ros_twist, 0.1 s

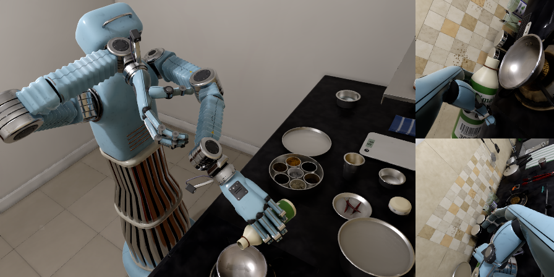R 499 -154 1341, 79 56 -26, 45 -80 -39, 108, tips 16 23 126, 25 155 127, 7 155 127, -11 156 122, -28 156 103. L 701 -142 1044, 18 38 -91, -92 40 -1, 40, tips 16 -62 128, 25 -116 128, 7 -121 128, -11 -126 123, -28 -120 106. Camera 935 -594 1730, -52 61 -60, 80 59 -10

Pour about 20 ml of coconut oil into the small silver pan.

right_twist: {linear: {x: 0.000, y: 0.000, z: 0.000}, angular: {x: 0.00, y: 0.00, z: 0.00}}
right_gripper: {position: 0.108}
right_thumb: {thumb_x: 0.000, thumb_y: 0.000, thumb_z: 0.000}
right_index: {index_x: 0.000, index_y: 0.000, index_z: 0.000}
right_middle: {middle_x: 0.000, middle_y: 0.000, middle_z: 0.000}
right_ring: {ring_x: 0.000, ring_y: 0.000, ring_z: 0.000}
right_little: {little_x: 0.000, little_y: 0.000, little_z: 0.000}
left_twist: {linear: {x: 0.000, y: 0.000, z: 0.000}, angular: {x: 0.00, y: 0.00, z: 0.00}}
left_gripper: {position: 0.025}
left_thumb: {thumb_x: 0.000, thumb_y: 0.000, thumb_z: 0.000}
left_index: {index_x: 0.000, index_y: 0.000, index_z: 0.000}
left_middle: {middle_x: 0.000, middle_y: 0.000, middle_z: 0.000}
left_ring: {ring_x: 0.000, ring_y: 0.000, ring_z: 0.000}
left_little: {little_x: 0.000, little_y: 0.000, little_z: 0.000}
